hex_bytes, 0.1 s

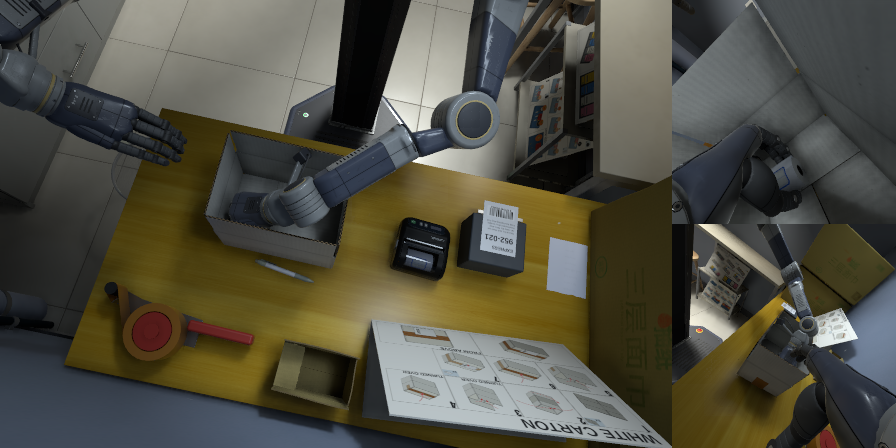R -284 635 339, 9 99 5, 98 -7 -20, 96, tips 15 -31 112, 21 123 112, 4 124 114, -13 125 109, -29 121 89. L -114 862 277, 0 100 0, 98 0 -21, 37, tips 14 -12 124, 24 -63 126, 6 -64 126, -10 -42 57, -22 -42 52. Base. Camera 1645, 7 95 29, 100 -7 0

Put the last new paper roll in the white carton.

8008008008008008000008008008008008008008008008008008008008008008008008008008008008008C080081F8008007C17FB8017C87FF801806818800800800800800800
